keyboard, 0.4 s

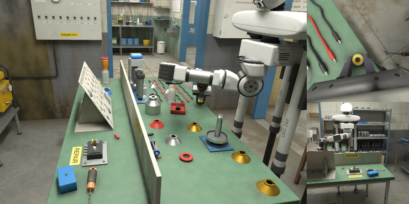R 330 585 1442, 8 92 38, 99 -1 -17, 31. Base. Camera 608, 1 38 92, 100 -3 0

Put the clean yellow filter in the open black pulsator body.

> r9 x3
